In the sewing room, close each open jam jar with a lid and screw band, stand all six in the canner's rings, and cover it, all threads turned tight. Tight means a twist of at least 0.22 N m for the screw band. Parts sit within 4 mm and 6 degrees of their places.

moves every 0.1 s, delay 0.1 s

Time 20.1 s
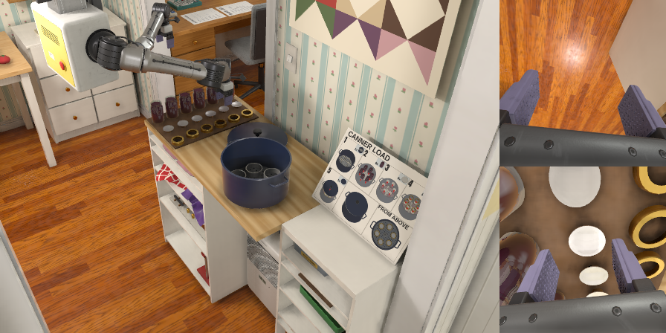C537 R466788760500600500556500417064e458712684 L385761862500600500565500424094e359741790

R499520494
R498524495
R500520498500500500482
R500511500
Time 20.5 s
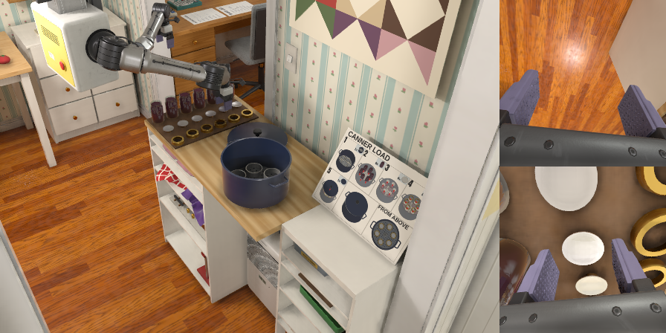C537 R465795758500600500556500417064e457716684 L385761862500600500565500424094e359741790

R500503500
hold
hold
hold
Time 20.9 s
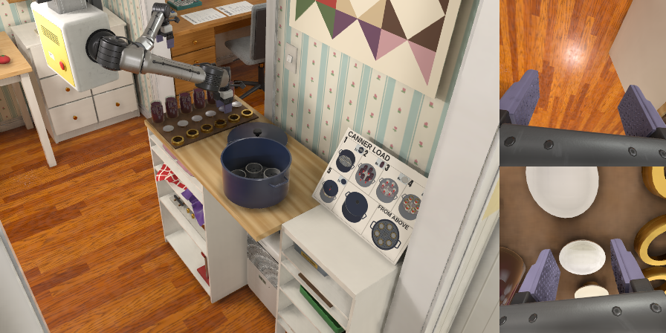C537 R465798758500600500556500417057e456717684 L385761862500600500565500424094e359741790

hold
hold
R500498501500500500495
R500484502500501500500
R500467504500502500500
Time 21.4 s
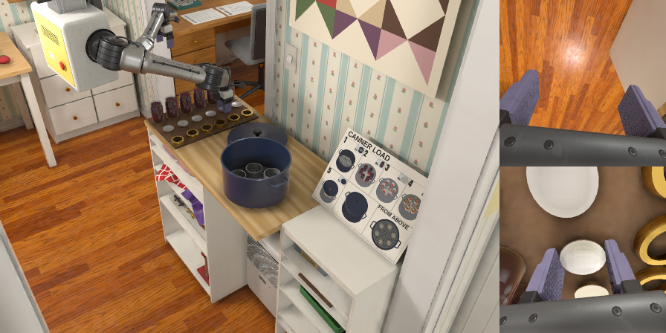C537 R465797758500600500556500417050e457716684 L385761862500600500565500424094e359741790

R503452510500503500500
R504447517500503500500
R505454529500503500500
R506466540500503500500
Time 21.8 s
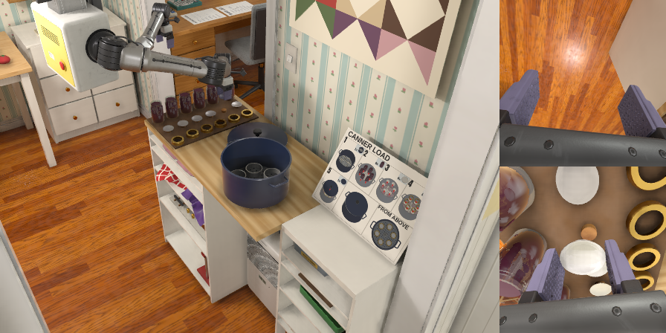C537 R466779762501600500553500415050e459708684 L385761862500600500565500424094e359741790

R507482547500503500500
R508494548500503500500
R507500539
R505501527
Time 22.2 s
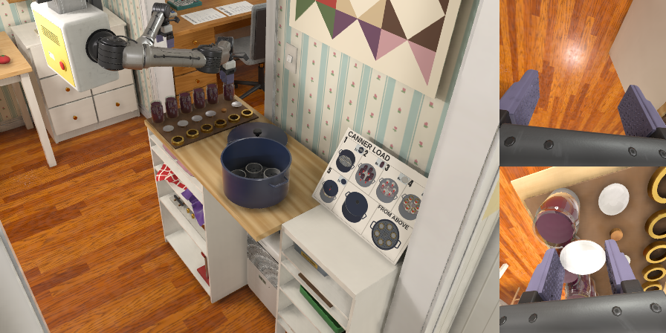C537 R470770781500600500549500413050e454705703 L385760862500600500565500424094e359741790

R503501513500501499500
R501501504 L500500500
hold
R500501500
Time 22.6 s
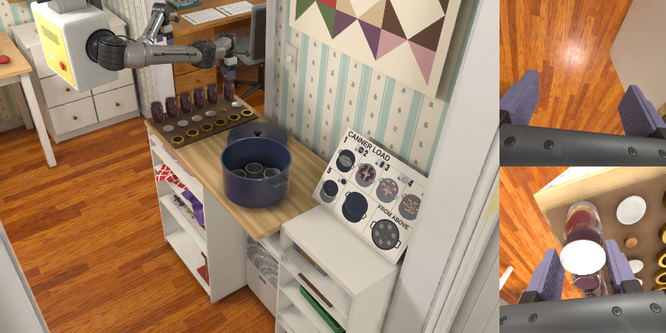C537 R471770788501600500548499412050e449705712 L385760862500600500565500424094e359741790

R500502500
R500510500
R500517499501500500500
R499516499
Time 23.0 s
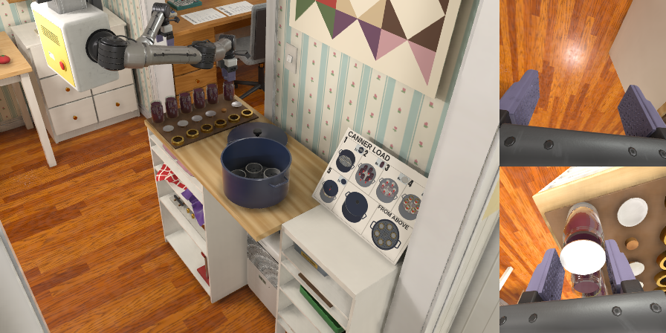C537 R471773788500600500548500412050e448706712 L385760862500600500565500424094e359741790

R500509499500500500514
hold
R500501500
hold
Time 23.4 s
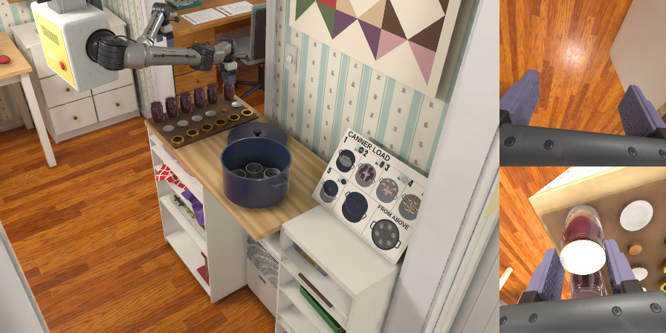C537 R471776788500600500548500412056e447708713 L385760862500600500565500424094e359741790

hold
hold
R501498499
R505489494
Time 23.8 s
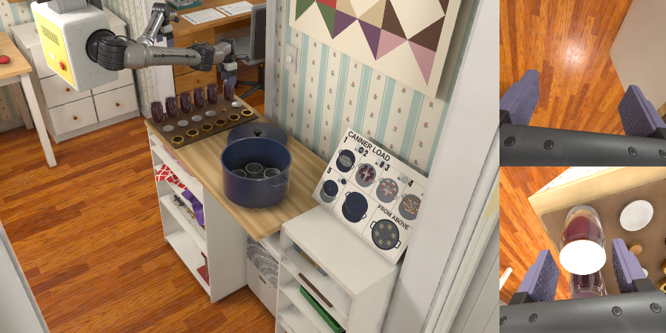C537 R471777788500600500548500412064e447708713 L385760862500600500565500424094e359741790

R510481486500501500500
R518484472500502500500
R524495460500502501500
R527508455500502501500
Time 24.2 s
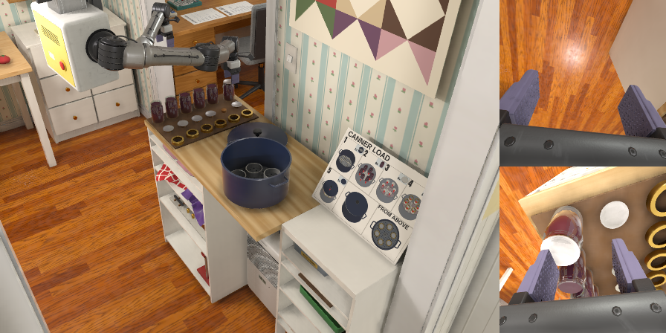C537 R478771777500600500546500411064e455705700 L385760862500600500565500424094e359741790

R527518457500502500500
R525527461500502500500
R522533464500502500500
R519534469500502500500
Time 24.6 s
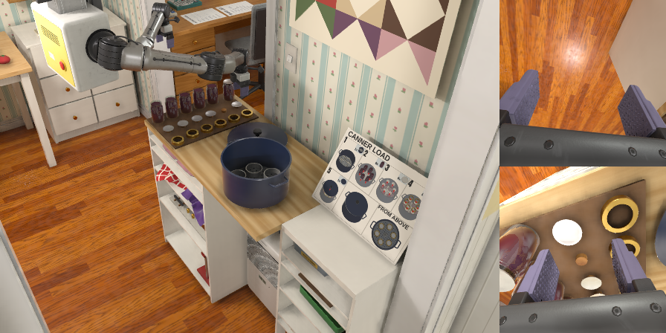C537 R488781759500600500544500410064e458709688 L385760862500600500565500424094e359741790

R516532474500502500500
R511525482500502500500
R507518488
R503510494
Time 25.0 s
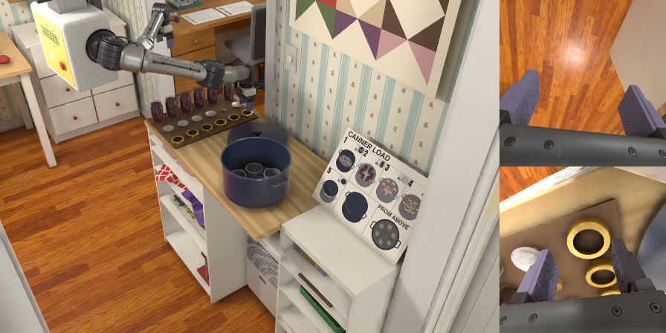C537 R493793750500600500541500409064e457715684 L385760862500600500565500424094e359741790

hold
hold
hold
R500509500
R500518500
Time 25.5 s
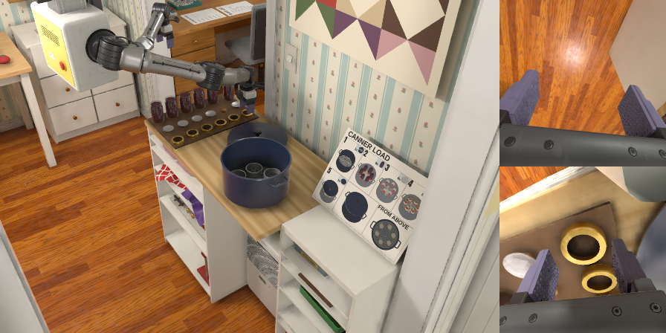C537 R493793750500600500541500409064e457715684 L385760862500600500565500424094e359741790

R499520500
R500514500
R501508500
hold
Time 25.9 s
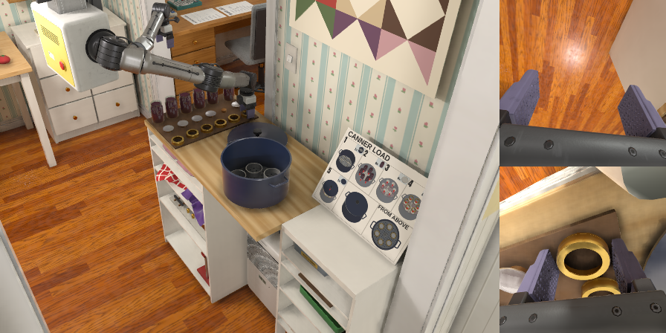C537 R494801750500600500541500409064e455719687 L385760862500600500565500424094e359741790

hold
R500500500500500500460
R500500500500500500460
R500500500500500500460
hold
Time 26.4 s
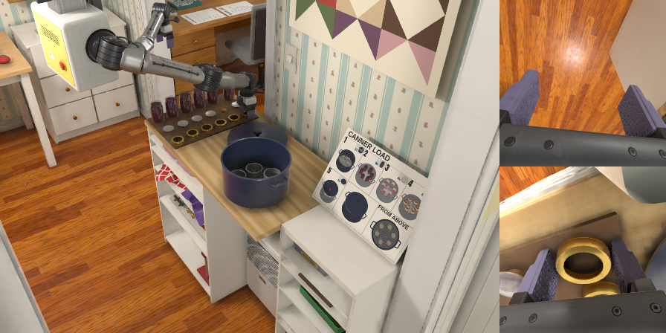C537 R494801750500600500541500409064e454719688 L385760862500600500565500424094e359741790

R500500500500500500460
R500500500500500500490
R500497500500500500490
R498485503500496500490
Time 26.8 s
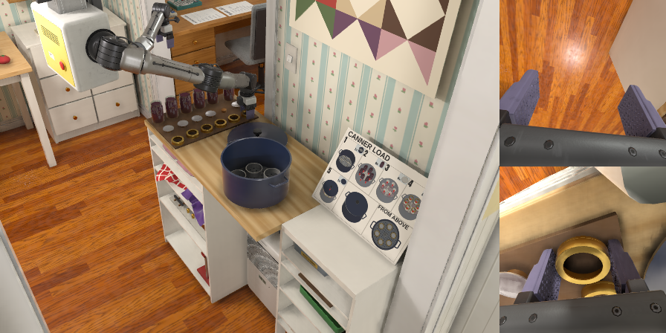C537 R493801750500600500541500409056e454719688 L385760862500600500565500424094e359741790

R496472507500492500500
R490463518500489500500
R484459527500487500500
R479458534500486500500
